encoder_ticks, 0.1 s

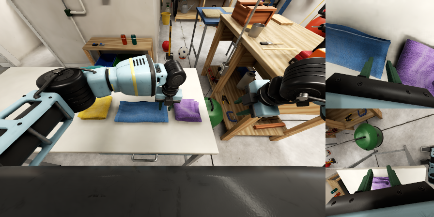R joints 120 72 -93 133 -106 80 -28, 437 -307 950, 33 0 -94, -94 0 -33, 39. L joints 108 5 -92 79 80 -93 76, 502 -10 857, 0 14 -99, 1 -99 -14, 37. Torso joints 408. Base. Head 0 55. Camera 185 0 1303, 57 0 -82, 0 -100 0
3412,2873,995,3564,843,2963,1731,39,3279,2101,997,2949,2960,990,2908,37,408,0,0,2048,2048,2673

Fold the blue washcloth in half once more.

3411,2872,994,3564,843,2962,1731,39,3270,2097,975,2938,2956,1014,2906,37,409,0,0,2048,2048,2673
